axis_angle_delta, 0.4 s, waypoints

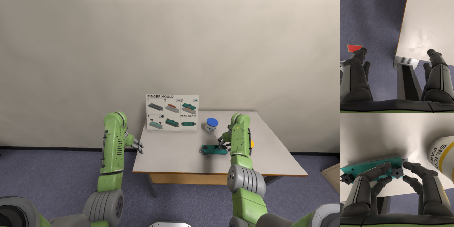R 551 -369 62, 0 0 -100, -15 -99 0, 25, tips 18 -20 146, 18 21 147, -18 21 146, -18 -21 147. L 467 251 138, 0 0 -100, 16 -99 0, 126, tips 18 74 147, 18 -74 147, -18 -74 147, -18 74 147. Base. Camera 118 1 754, 74 1 -67, 2 -100 0

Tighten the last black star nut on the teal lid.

right position: 0.0 0.0 0.0; rotation: 0.01 0.03 -1.00 3.5; gripper: 1.3; thumb: 0.0 0.7 0.0; index: 0.0 -0.7 0.0; middle: 0.0 -0.5 0.0; ring: 0.0 0.7 0.0
left position: 0.0 0.0 0.0
base: 0.0 0.0 0.0
